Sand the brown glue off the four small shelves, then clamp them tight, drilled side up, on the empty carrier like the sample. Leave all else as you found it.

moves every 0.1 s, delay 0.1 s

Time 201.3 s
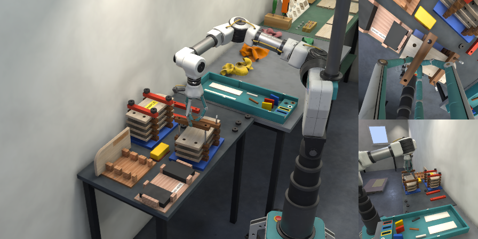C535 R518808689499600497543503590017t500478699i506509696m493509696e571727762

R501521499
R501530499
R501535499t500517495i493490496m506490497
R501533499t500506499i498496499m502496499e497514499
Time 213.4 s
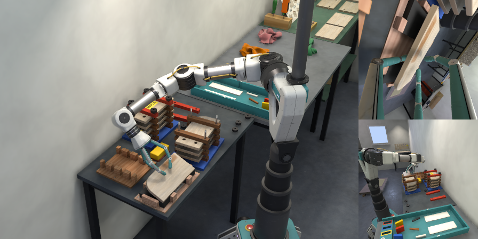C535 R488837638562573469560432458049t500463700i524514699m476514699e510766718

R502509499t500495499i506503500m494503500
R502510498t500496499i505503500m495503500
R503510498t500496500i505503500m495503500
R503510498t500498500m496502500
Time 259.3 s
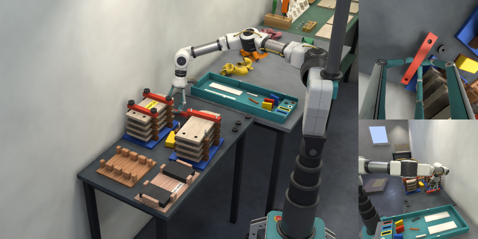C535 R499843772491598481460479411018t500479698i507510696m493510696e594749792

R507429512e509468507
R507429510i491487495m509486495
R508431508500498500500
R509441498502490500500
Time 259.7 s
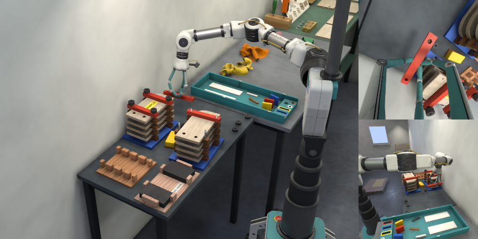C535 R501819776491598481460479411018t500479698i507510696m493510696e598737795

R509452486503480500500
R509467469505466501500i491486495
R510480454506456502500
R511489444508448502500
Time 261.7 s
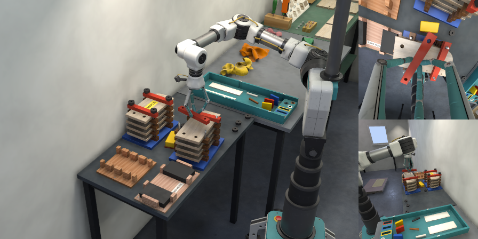C535 R521802695500600500556500583016t500477699i506508695m494508696e574727766

hold
hold
hold
Ri498484497m502484496
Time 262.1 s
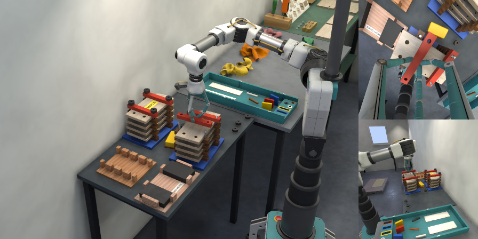C535 R521805694500600500544500590016t500477699i506508696m494508696e574729766

R501499499
hold
hold
Ri499485497m501484497
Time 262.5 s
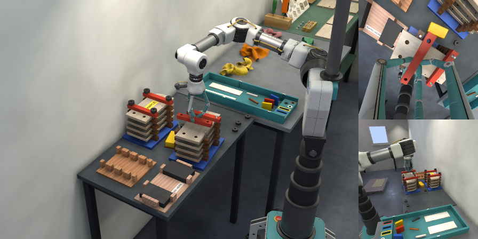C535 R521805694500600500544500590016t500477699i507508696m494508696e574729766

hold
hold
R498499493500500501500
R496500488
R494502484
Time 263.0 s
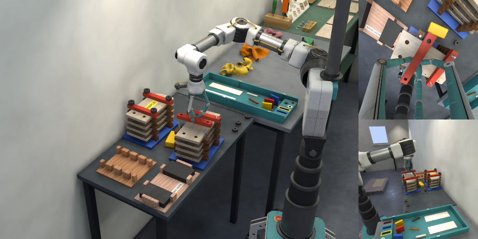C535 R521805693500600500544500590016t500477699i507508696m494508696e573729764

R494503485
R496505489499500500500
R499508494
R500513497
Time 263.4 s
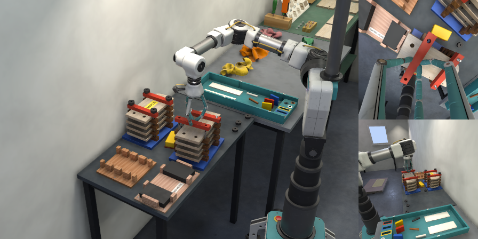C535 R519807689500600499544501590016t500477699i507508696m494508696e571730761

R501518499t500517495i500489498m500488498
R501519499t500506498i500496499m500496499
R501517499t500499500i501500500m499500500
R501511499t500499500i501501500m499501500
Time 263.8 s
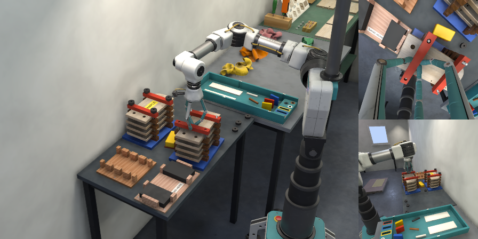C535 R519813689500600499544501590018t500476699i507508696m493508696e570733762

Rt500499500i502501500m498501500
Rt500499500i503501500m497501500
Rt500495500i509503501m491503501
Rt500493500i514505502m486505502
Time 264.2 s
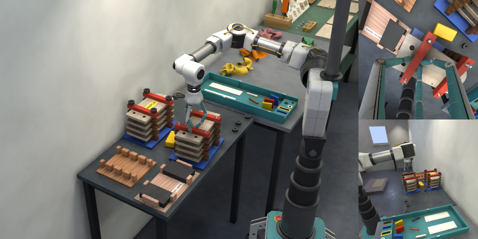C535 R519815689500600499544501590023t500473699i509510696m491510696e570734762

Rt500495500i513504502m487504502
Rt500499500i509503502m491503502
R501497499t500503500
R501486499501497500500
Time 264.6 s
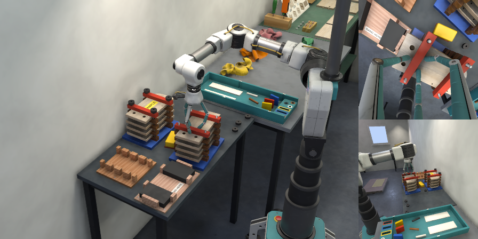C535 R519815689500600499544501590046t500468699i524514699m476514699e570734762

R501472499501493500500m499500500
R504459501500488500500i501500500
R509456506500485500500e510478510
R518465515500483500500
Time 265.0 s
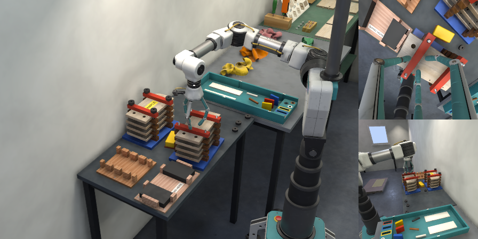C535 R519806689500600499535501594046t500470699i525515699m475515699e572729763

R527479523501483500500
R538496533501483500500
R545506540500482500500t500502500i498499500m502499500
R550512545500481500500i497498500m503498500
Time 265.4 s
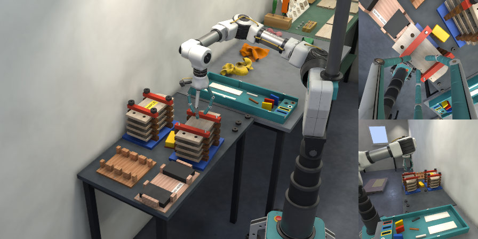C535 R529800698499600500515501599046t500470699i525515699m475515699e580727775

R551514546500481499500t500509498i489493497m511493497
R550513544501482499500t500501500i498499500m502499500
R548513542501483499500t500499501i502501501m497501501
R548513542501483499500e551512541
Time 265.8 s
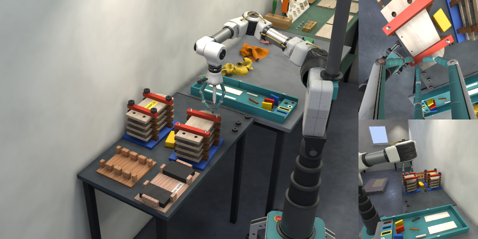C535 R546805715499600499493501600033t500475699i519511698m481511698e595731792

R549514543501482499500e556511539
R550514544501482499500m499501500
R549516543500482499500
R543522538500482499500
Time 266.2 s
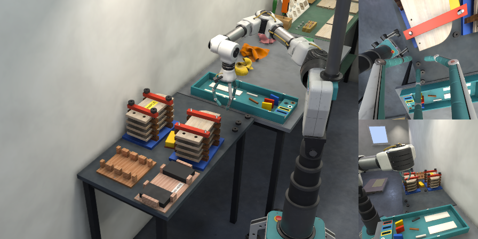C535 R562810731499600500471500596041t500473700i522513699m477513699e615736805

R536532531501481500500
R523545519501481500500
R513555510501481500500e517520506
R505561503501482499500e503519502
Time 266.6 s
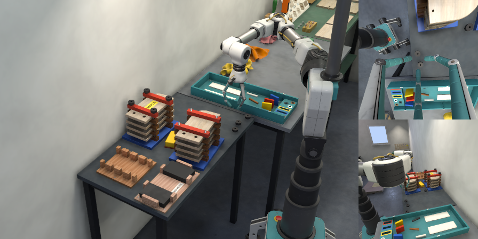C535 R573822741499600500450500587041t500473700i523513699m477514699e628743811

R502561500501483500500e496517499
R501555499500485500500
R501545499500488500500
R501528499500492500500
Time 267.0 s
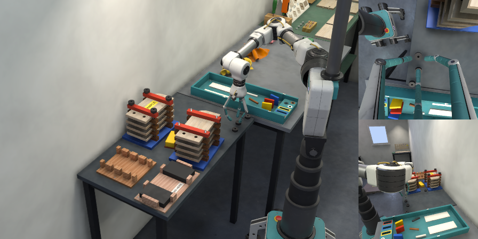C535 R574843742500600500434500575041t500473700i523513699m477514699e625749810

hold
hold
hold
hold
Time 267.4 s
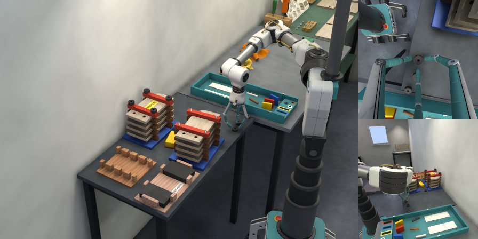C535 R574848742500600500430500572041t500473700i523513699m477514699e625750810

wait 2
R500504499
R500510499
R500515499
R500516499t500503500i498499500m502499500
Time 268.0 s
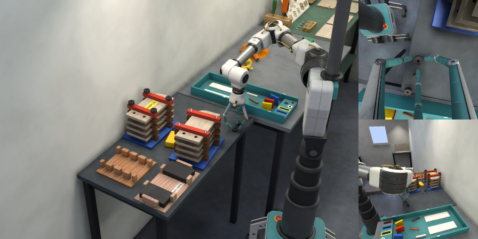C535 R574851742500600500430500572041t500473700i523513699m477514699e624751810

R500513499t500509500i493496500m507496500
R500508499t500512500i490494500m510494500
Rt500501500i499499500m501499500
R501500499t500504498i494497498m505497498
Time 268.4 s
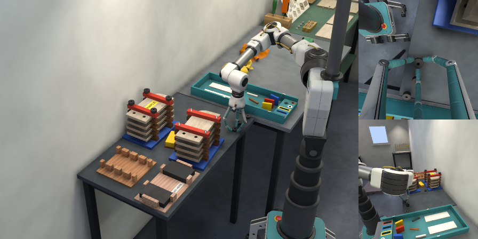C535 R574855742500600500430500572028t500480700i518510700m481511700e623753809

R501499499t500508497i489494496m511494496
R501495499500499501500t500511496i486492495m514492495
R501484499500497501500
R501471499500494500500
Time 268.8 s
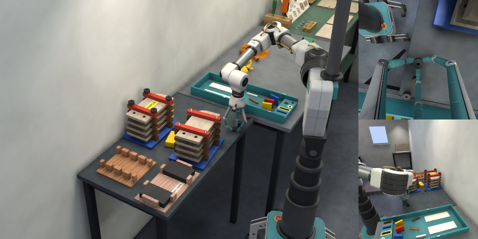C535 R574853742500600500430500571026t500481698i517510699m482510699e624752810

R501454499500490500500
R500441499500487500500t500509498e513477504
R500432498500485500500
R499430497501484499500
